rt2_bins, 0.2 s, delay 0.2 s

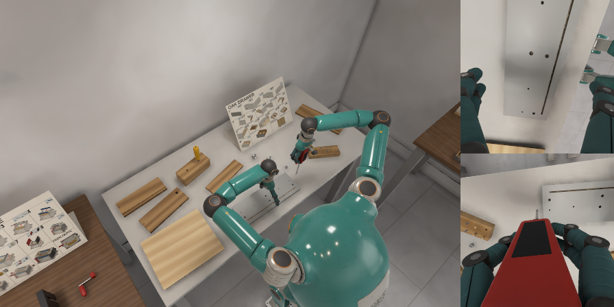R 406 -260 211, -1 -1 -100, 6 100 -1, 35, tips 0 -27 145, 12 24 146, -12 26 146. L 405 -34 100, 0 -2 -100, -100 -8 1, 126, tips 0 82 141, 12 -81 142, -12 -81 142. Base. Camera -71 534 1403, 48 -36 -80, -62 -79 -2

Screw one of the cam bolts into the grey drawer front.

0 129 132 128 128 128 130 214 128 128 128 128 128 128 128 128 128 128 124 126 129 128 125 0 128 128 128 128 128 128 128 128 128 128 128 128
